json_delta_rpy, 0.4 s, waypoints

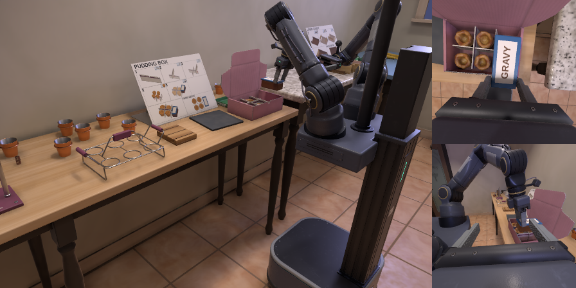R 339 -232 247, 19 98 -7, 98 -18 11, 110. L 451 -78 172, 25 1 -97, 0 -100 -1, 57. Base. Camera -488 1311 598, 63 -64 -44, -70 -71 3

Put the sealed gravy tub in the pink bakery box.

{"right": {"position": {"x": -0.6, "y": -0.2, "z": 0.1}, "rotation": {"roll": 0.0, "pitch": -0.1, "yaw": 0.0}}, "left": {"position": {"x": 29.7, "y": 1.7, "z": -24.0}, "rotation": {"roll": -0.5, "pitch": -0.5, "yaw": 0.0}, "grip": 0.46}, "base": {"forward": 0.0, "left": -0.2, "turn_left": 0.0}}
